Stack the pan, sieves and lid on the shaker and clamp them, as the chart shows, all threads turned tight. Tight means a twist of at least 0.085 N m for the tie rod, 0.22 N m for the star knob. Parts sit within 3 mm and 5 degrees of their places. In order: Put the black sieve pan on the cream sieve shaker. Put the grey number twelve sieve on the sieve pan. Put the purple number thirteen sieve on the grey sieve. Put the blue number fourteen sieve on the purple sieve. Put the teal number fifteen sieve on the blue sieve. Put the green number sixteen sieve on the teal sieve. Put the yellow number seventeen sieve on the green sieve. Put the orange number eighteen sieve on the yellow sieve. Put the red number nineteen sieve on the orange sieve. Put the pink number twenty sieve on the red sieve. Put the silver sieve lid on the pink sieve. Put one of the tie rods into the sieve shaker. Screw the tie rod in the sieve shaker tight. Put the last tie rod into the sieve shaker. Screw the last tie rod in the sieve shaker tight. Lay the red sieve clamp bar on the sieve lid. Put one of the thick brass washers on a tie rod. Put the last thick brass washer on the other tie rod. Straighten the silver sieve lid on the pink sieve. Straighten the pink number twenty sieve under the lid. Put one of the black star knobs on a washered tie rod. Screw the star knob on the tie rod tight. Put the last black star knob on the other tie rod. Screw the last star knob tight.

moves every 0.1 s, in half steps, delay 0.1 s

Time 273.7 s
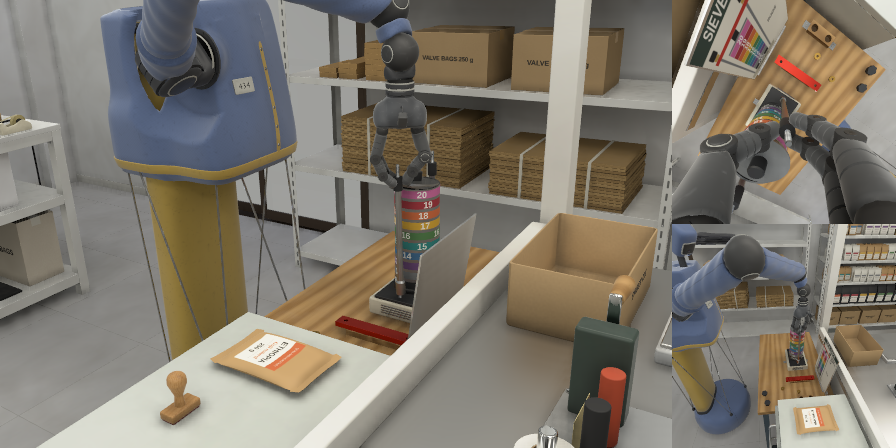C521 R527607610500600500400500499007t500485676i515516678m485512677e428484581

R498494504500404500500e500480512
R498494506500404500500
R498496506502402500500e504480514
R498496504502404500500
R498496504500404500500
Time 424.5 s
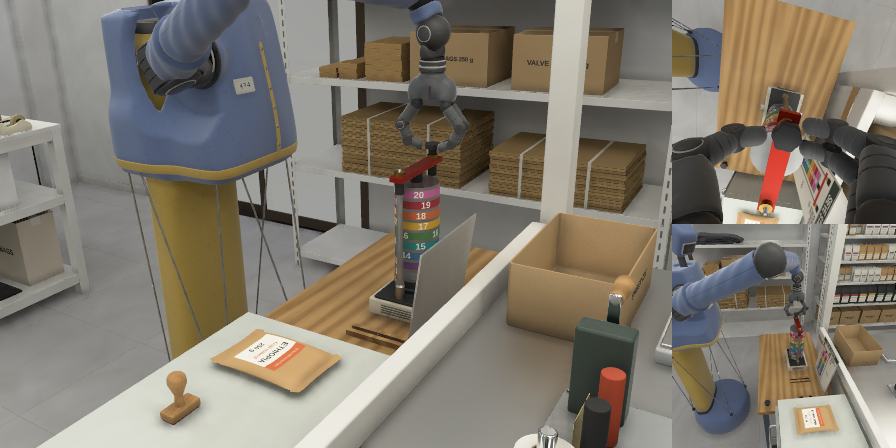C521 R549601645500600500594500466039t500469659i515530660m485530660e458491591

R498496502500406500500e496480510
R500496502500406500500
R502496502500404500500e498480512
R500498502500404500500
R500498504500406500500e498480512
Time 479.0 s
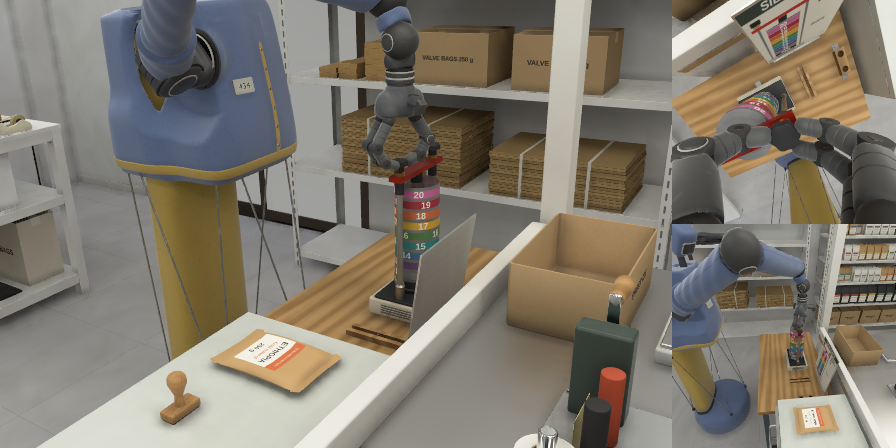C521 R528601612500600500406500465024t500475658i515522660m485521660e427481582

R500496500498590500500e500512492
R498496500498590500500e500506496
R498498500500592500500e498510494
R498496500500594498500
R498496500500596498500
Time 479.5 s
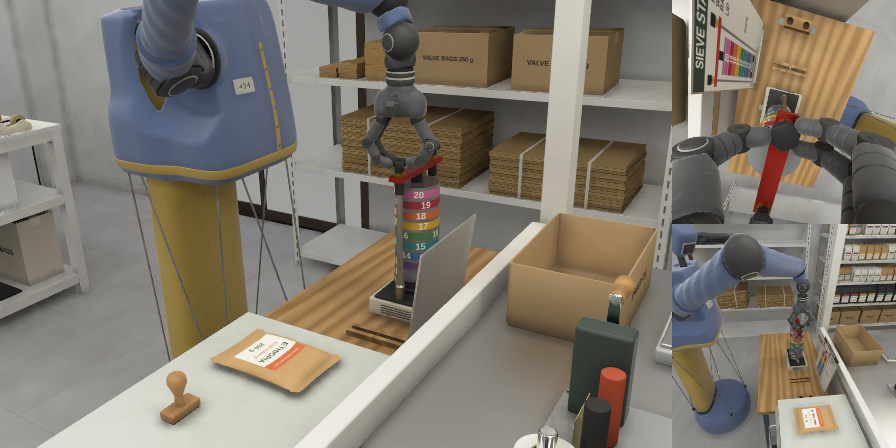C521 R528601611500600500413500549024t500475658i515522660m485521660e428484581

R496498500500594500500e500520488
R496496500498594500500
R496496502498596500500
R496498502500596500500e498522488
R496498502500596500500
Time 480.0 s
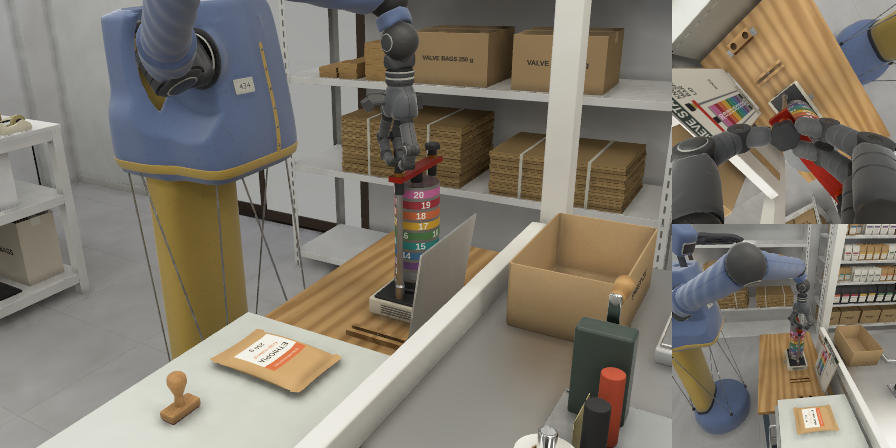C521 R528601611500600500484500599024t500475658i515522660m485521660e427489577

R494496502498596500500
R496498502498596500500e498520488
R496498504500594500500
R494496504500594500500e498518490
R496498504498596500500
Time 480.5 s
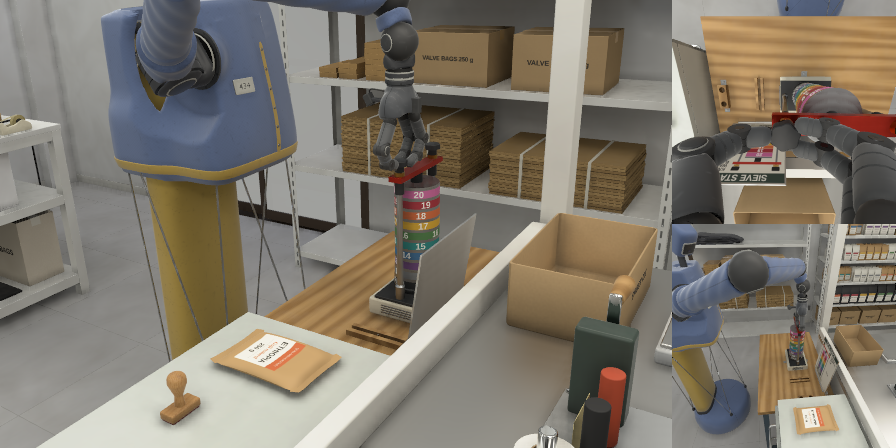C521 R527601611500600500568500574024t500475658i515522660m485521660e427494575

R496498506498596500500e500518492
R496496506500592500500e498504498
R496498506500590500500e498484506
R498498506498588500500
R498498506498590500500e500508496
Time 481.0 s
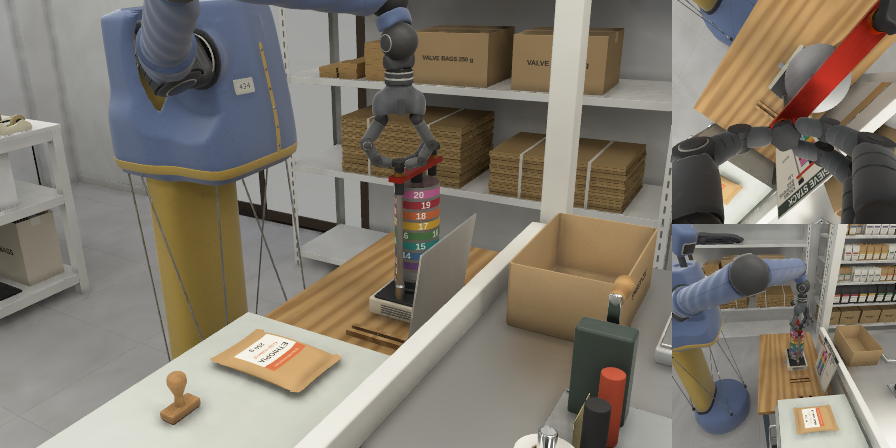C521 R527601611500600500600500494024t500476658i515522660m485521660e427494575

R498498506500590498500t500508496i500493497m500493497
R498498506500566500500t500503499i500497499m500497499e500506498
R498496506500534500500t500499500i500501500m500501500e502492504
R500498506498512500500t500498500i500502500m500502500
Rt500497500i500503500m500503500
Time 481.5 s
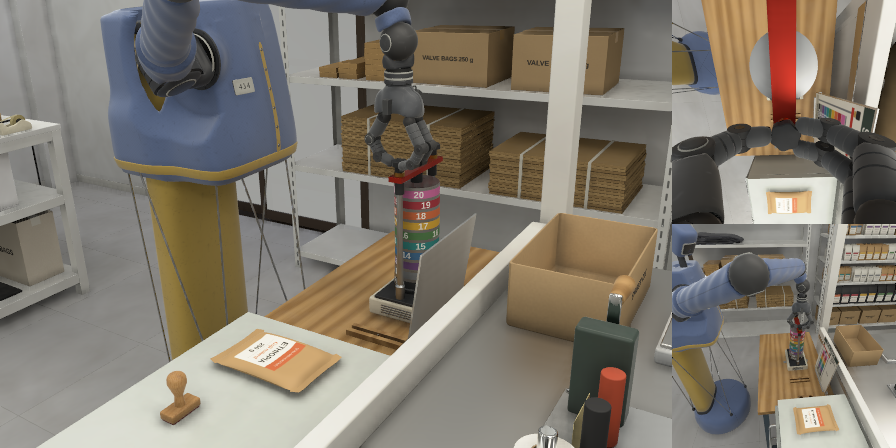C521 R527601612500600500576500435025t500475659i515523660m485522660e427494575

R498498504t500496500i500504500m500503500
Rt500495500i500506500m500507500
Ri500506500m500507500
Rt500498500i500503500m500504500
R500496504500496500500m500501500
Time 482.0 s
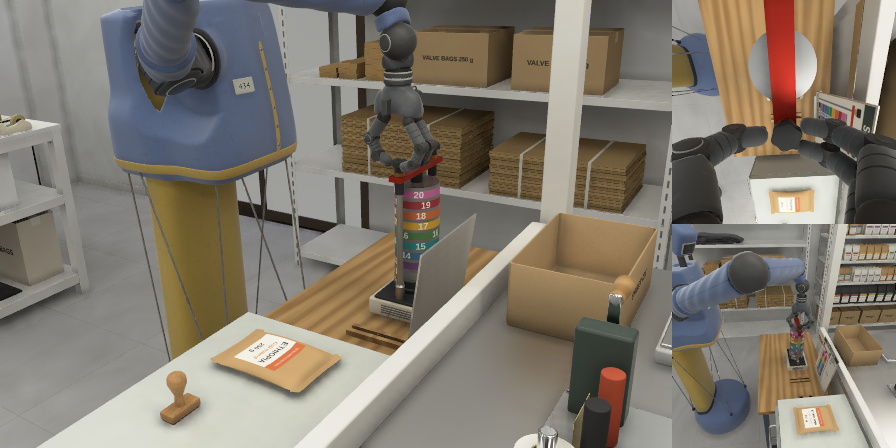C521 R527602612500600500575500434038t500469658i515529660m485529660e427494575

R500496504500464500500i500499500m500499500e498496502
R500498502500426500500
R498496502500408500500e498488506
R498496502500406500500
R500496502500406500500e500488506
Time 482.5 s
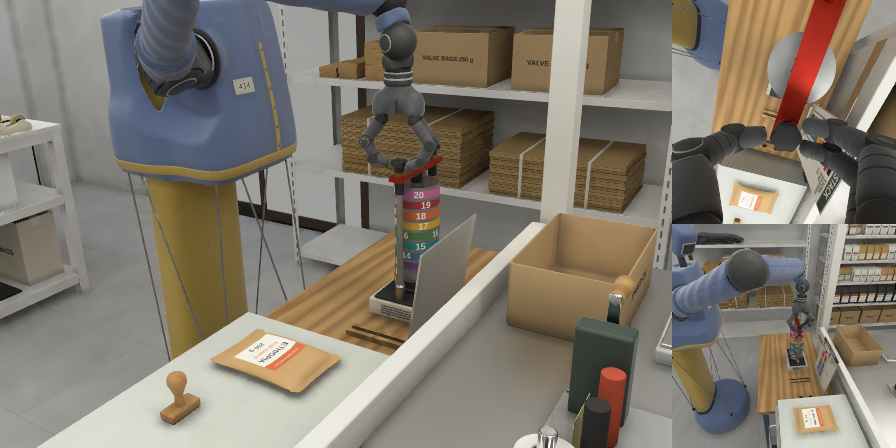C521 R527602612500600500597500474039t500468658i515530660m485530660e427491576

R500498500500406502500
R500498500500406502500e500486508
R500498502502404500500
R500496504500404500500e498486508
R500496502500406500500
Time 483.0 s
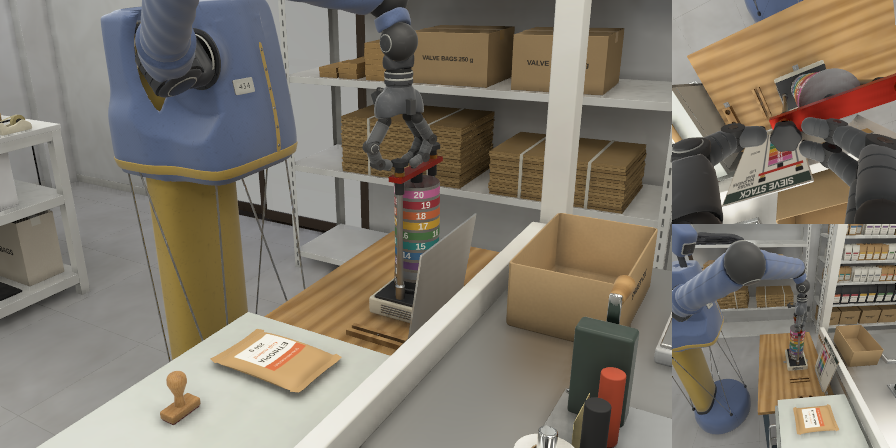C521 R527602611500600500580500559039t500468658i515530660m485530660e427487578

R500496502500406500500e502482510
R500498502500404500500
R502496504500404500500e504484512
R500498504500404502500
R500496504500406500500e504484512
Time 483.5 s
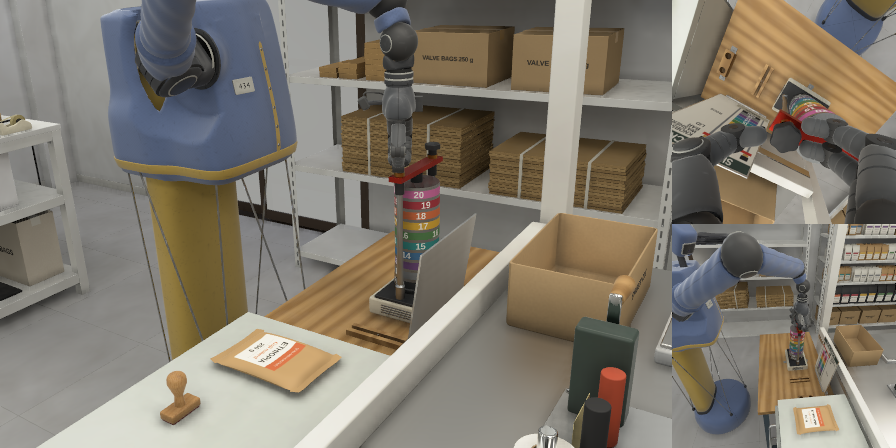C521 R527602611500600500503500600039t500468658i515530660m485530660e427482582

R502496504500406500500
R502496504500404500500e504482512
R500498504500404500500
R500498504500406500500e502482514
R500498504500404500500
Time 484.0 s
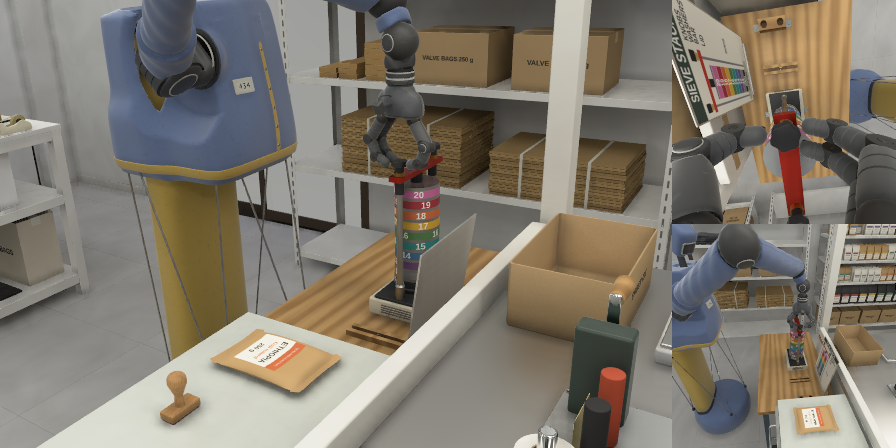C521 R528601611500600500423500564039t500468658i515530660m485530660e428476585

R500496506500402500500
R498496506500402500500e504480516
R498496504500400500500
R498496504500400500500e504478518
R498498504500402502500
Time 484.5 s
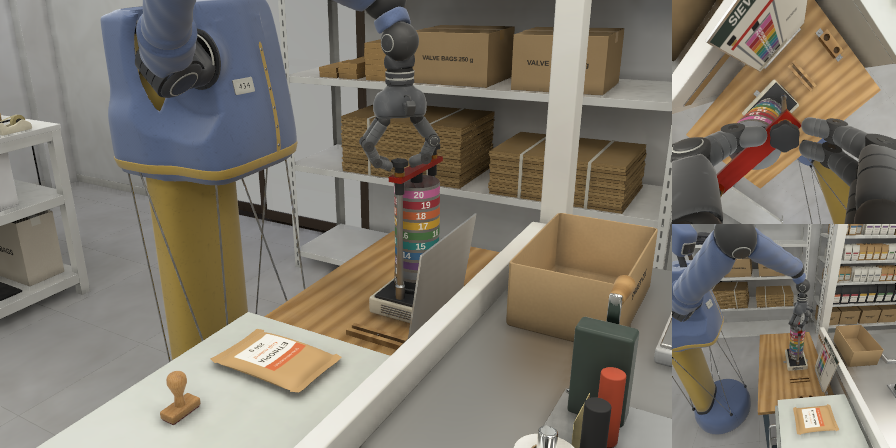C521 R528601612500600500403500477039t500468658i515530660m485530660e428470590

R500496504500402500500
R500496504502402500500e504480520
R498496504502400500500
R498496504500400500500
R496498504500402500500e508480522
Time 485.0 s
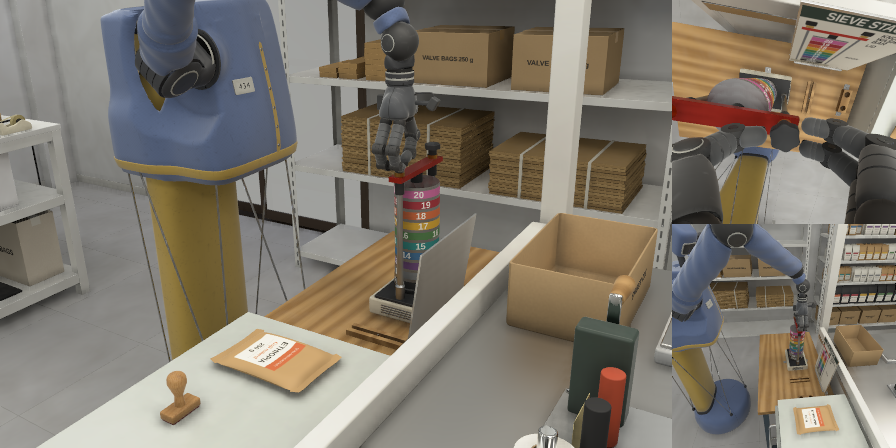C521 R528601612500600500461500408039t500468658i515530660m485530660e429463597

R498498504500412500500t500505500i500495500m500495500
R498496504500442500500e504498504
R498496502500472500500i500495500m500495500
Rt500503500i500495500m500495500e500512488
Ri500495500m500495500
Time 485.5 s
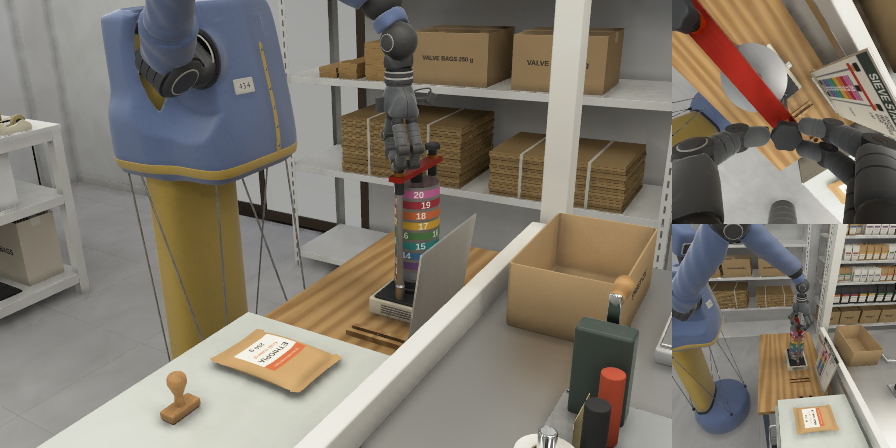C521 R527601612500600500525500403030t500473658i515525660m485525660e430459600

Rt500498500i500499500m500495500
Rt500499499i500499499m500499499
R500498506500512500500t500505498i500495498m500496498e500522480
R500500506500548500500t500510496i500491496m500492496e492570436
R500498504500580500500t500512495i500489495m500489495e488604410
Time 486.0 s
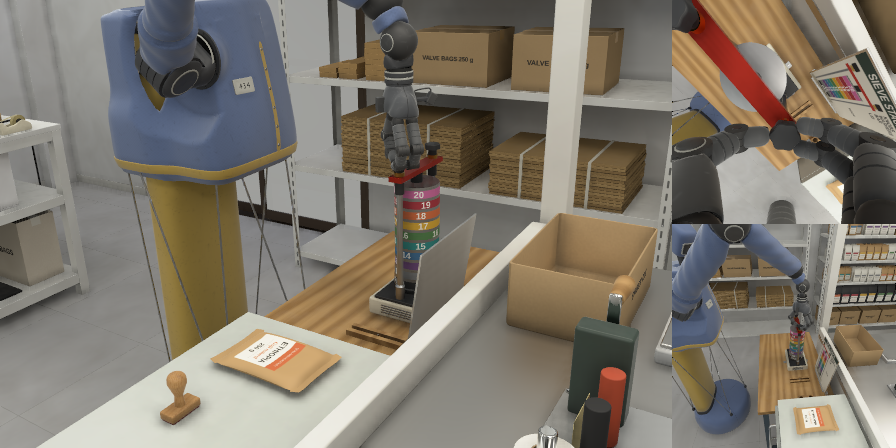C521 R527601612500600500522500402028t500473658i515523660m485523661e430461598

R500498502498594500500i500489495
R500498504498596500500t500511495i500488495m500488495
R500496506498596500500t500512495m500490496
R500496504500596500500
R500498502500596500500
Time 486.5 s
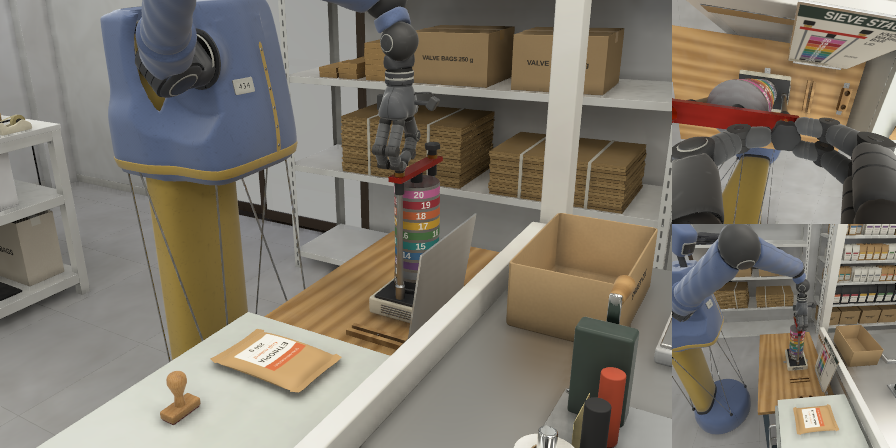C521 R528601612500600500442500418024t500475658i515522660m485521660e428478585

R500498502498596500500e502524486
R500498502498596500500
R500498502498594500500
R498498500500590500500e500508494
R498498502500588500500
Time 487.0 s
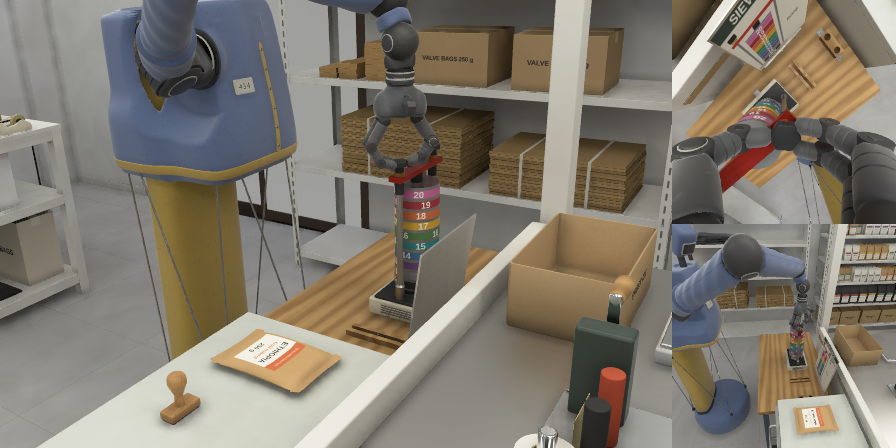C521 R528602612500600500400500495024t500475658i515521660m485521660e427484580

R498498502498592500500e500512492
R498498500498594500500
R498498502498594500500e500520488
R498498502500594500500
R498498502500596500500e498522488
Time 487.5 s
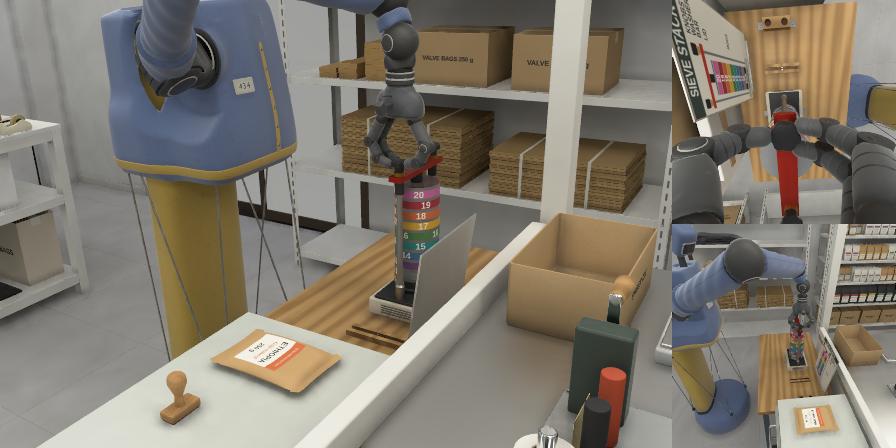C521 R528602611500600500431500573024t500475658i515521660m485521660e427487579

R496498502498596500500
R496498502498596500500e500520488
R496498504500596498500
R496498504500596498500e498520490
R496498504500596500500
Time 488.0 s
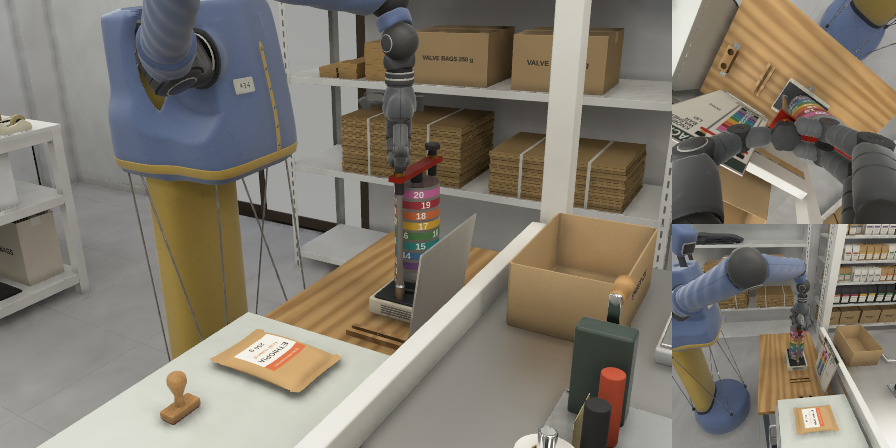C521 R527602611500600500515500599024t500475658i515521660m485521660e427492576

R496498504498594500500
R498498504498596500500e502518492
R498498504500596500500
R498498502500596500500i500492496m500488495e502518492
R498498502500596500500e500490504
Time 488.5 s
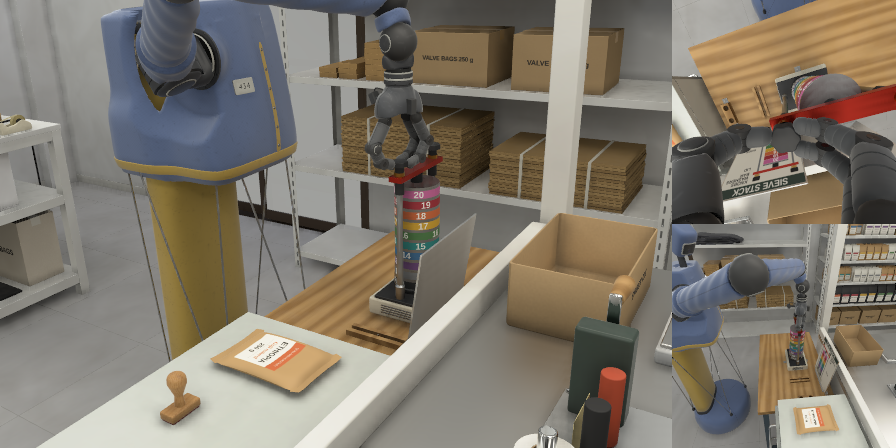C521 R527602612500600500586500551023t500476658i515519660m485522660e427496574

R500498502498594500500e498480508
R500496500498592500500
R498498498500594500500i500496498m500484493e498516492
R498498496500598498500t500512495i500497499m500481492
R496496494500578498500i500496498m500483494e496510494
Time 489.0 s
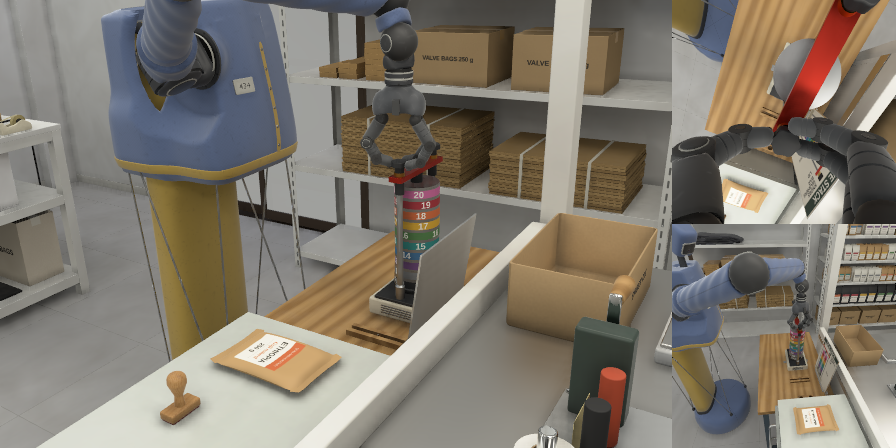C521 R527602613500600499595500468020t500477657i515513658m485526661e428495575

R494496492502546500500e494496500
R492496492502522500500e492494500
hold
hold
R490496492502506500500t500510495m500483493
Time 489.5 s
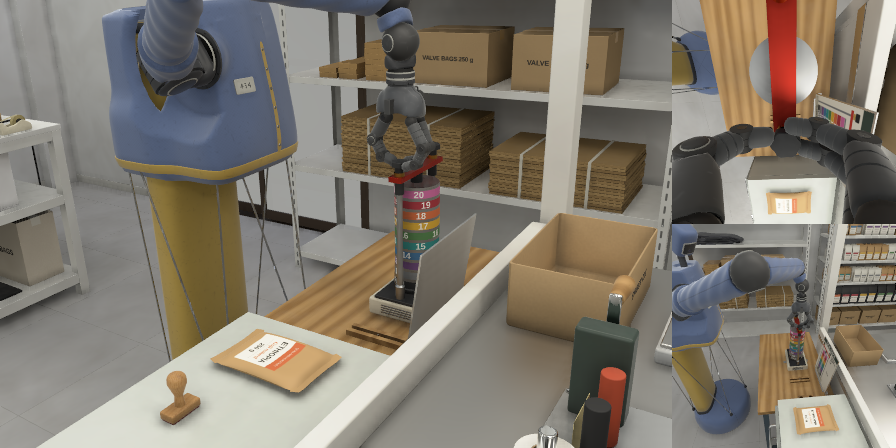C521 R528602613500600499577500436018t500478658i515510658m485526662e428494575

Rt500505498i500500499m500491497
Rt500499500i500501500m500499500
Rt500498500i500502500m500501500
Rt500497500i500503500m500502500
Rt500496500i500505500m500503500
Rt500492501i500516500m500507499
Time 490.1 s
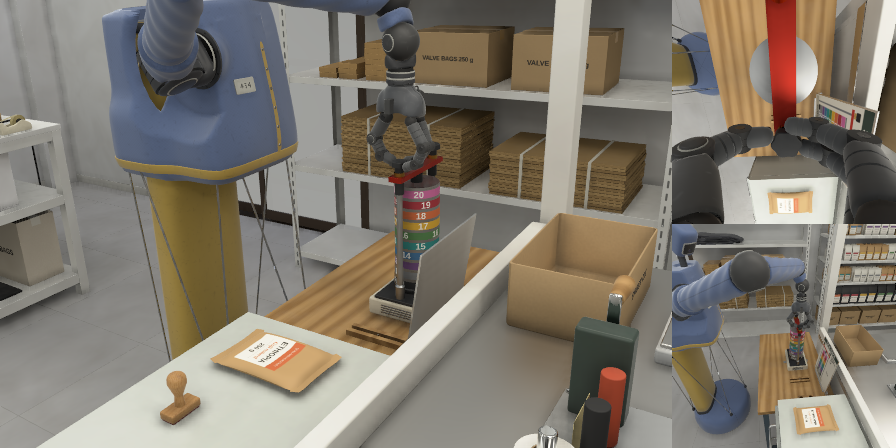C521 R528602613500600499576500435022t500476658i515510658m485529662e428494575

Rt500492501i500519501m500508500
Ri500524501m500505499
Rt500498500i500528502m500499498
Ri500527502m500495498
Ri500509501
